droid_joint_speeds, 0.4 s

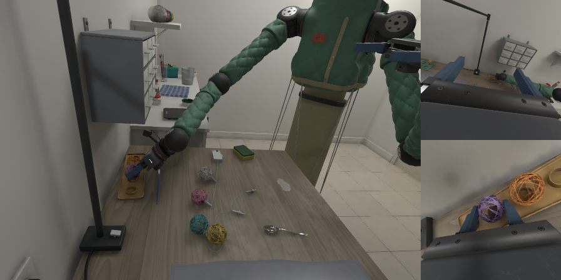R joints 50 18 -53 51 -2 -65 -82, 1067 -318 38, 56 -51 -66, -78 -58 -21, 53. L joints 26 26 2 118 -108 60 -19, 803 266 539, 70 -71 -7, -71 -70 5, 110. Torso joints 812. Camera 1479 322 557, -72 -53 -44, -62 78 10

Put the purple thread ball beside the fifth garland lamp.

[-0.01, 0.03, 0.01, 0.11, 0.02, -0.08, -0.02, 0.54, 0.00, 0.00, 0.00, 0.00, 0.00, 0.00, 0.00, 0.00, 0.000]
